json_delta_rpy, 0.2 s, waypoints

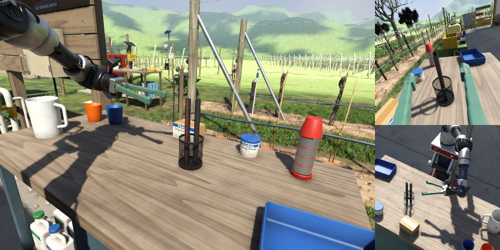R 684 140 220, 24 -95 -20, -97 -25 -1, 96. Camera 198 -282 345, 81 50 -32, 53 -84 3

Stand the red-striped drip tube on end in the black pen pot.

{"done": true}
